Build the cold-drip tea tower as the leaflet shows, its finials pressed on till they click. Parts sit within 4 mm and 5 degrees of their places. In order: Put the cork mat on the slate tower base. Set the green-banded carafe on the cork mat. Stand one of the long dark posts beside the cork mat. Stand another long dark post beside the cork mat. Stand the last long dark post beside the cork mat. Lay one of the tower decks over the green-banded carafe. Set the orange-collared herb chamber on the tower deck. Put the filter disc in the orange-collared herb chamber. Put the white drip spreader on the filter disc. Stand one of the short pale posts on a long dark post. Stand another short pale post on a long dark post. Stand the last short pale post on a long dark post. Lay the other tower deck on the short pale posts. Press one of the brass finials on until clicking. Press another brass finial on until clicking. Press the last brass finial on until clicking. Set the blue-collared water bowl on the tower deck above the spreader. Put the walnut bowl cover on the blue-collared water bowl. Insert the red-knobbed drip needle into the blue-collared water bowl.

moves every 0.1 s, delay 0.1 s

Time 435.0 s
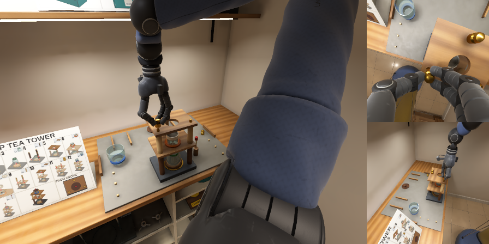C531 R475581390501600500575500567009t500483675i515513676m485516677e580464374 E438532

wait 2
R500499499
R499500498501500500500
R499502498501500499500
R500503498501500498500
R500504498
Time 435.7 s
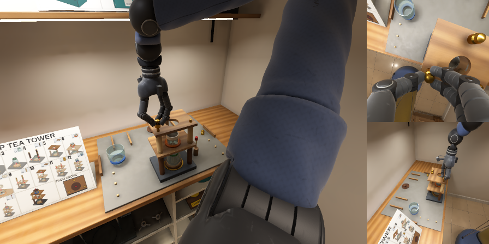C531 R475582391501600501574499567009t500483675i515513676m485516677e579463375 E438532

R500504498501500499500
R500504498m500479490
R500503498
R501503498
R501503498
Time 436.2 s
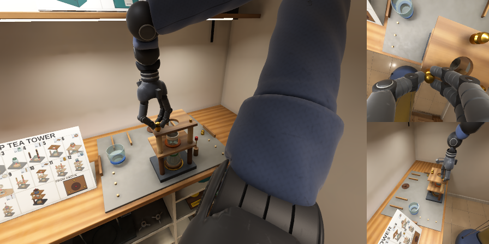C531 R475585391503600502574497567009t500483675i515513676m485516677e576463376 E438532

R500502498
R500501498
R500501498
hold
R500498498
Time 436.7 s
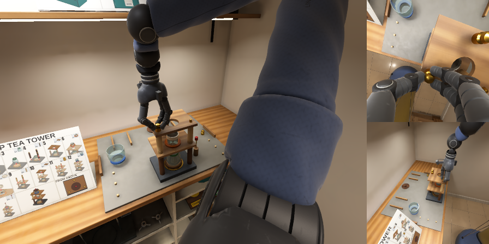C531 R475586390503600502574496567009t500483675i515513676m485516677e576464377 E438532

R501499499
R501499499
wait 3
R500501498
R500504498
R501506499
R501508499t500522490i500484494m500478490
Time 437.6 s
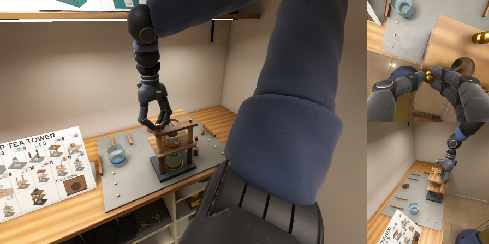C531 R475587391503600502574496567009t500483675i515513676m485516677e576464378 E438532

R501510499t500525488i500483493m500479492
R501511499t500526487i500482492m500478491
hold
R501510499i500481492
R501507499t500526486m500477490
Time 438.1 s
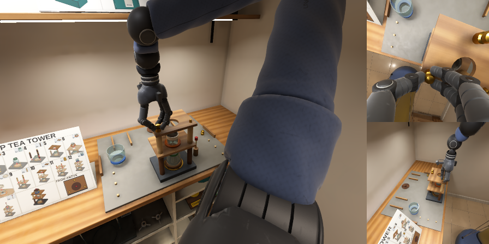C531 R475587391503600502574496567008t500484674i515513676m485516677e575464379 E438532

R501503499t500527486i500480491m500476490
R501501499
R501500498
R500500498
R500500498
hold
